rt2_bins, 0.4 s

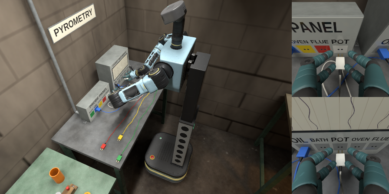R 516 -175 934, 82 -1 -58, -1 -100 0, 33, tips 19 -25 131, 19 24 131, -19 18 131, -19 -17 131. L 513 73 933, 82 0 -57, 0 -100 -1, 33, tips 19 25 131, 19 -25 131, -19 -18 131, -19 17 131. Base. Camera -180 979 1988, 29 -65 -70, -92 -40 -1

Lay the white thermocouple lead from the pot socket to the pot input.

0 137 128 128 128 128 126 180 128 128 128 128 128 128 128 128 128 128 128 128 139 128 128 126 129 130 179 128 128 128 128 128 128 128 128 128 128 128 128 128 128 128
